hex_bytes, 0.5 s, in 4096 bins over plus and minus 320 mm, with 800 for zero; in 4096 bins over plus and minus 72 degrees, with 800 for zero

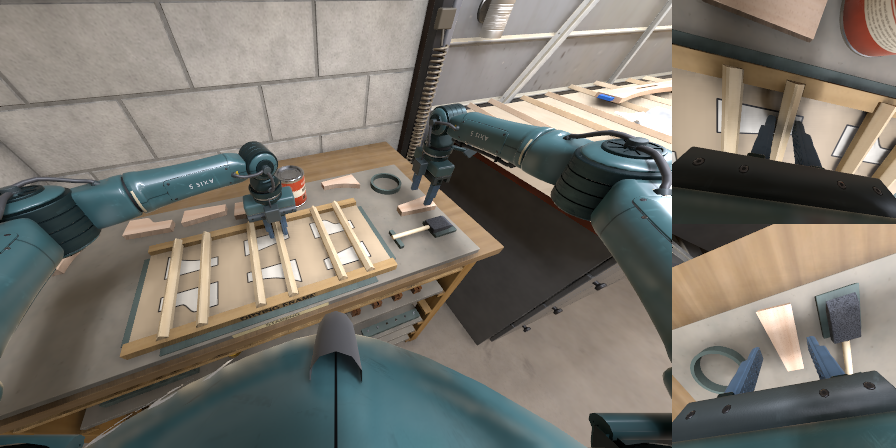R 249 407 518, 0 100 1, 27 1 -96, 62. L -154 441 399, 0 100 0, 94 0 34, 25. Base. Head 0 46. Camera 483, 0 72 69, 100 0 0

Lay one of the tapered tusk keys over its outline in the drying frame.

7FE8019027FE8078076F17FF8027D8800800800B83800800800800800
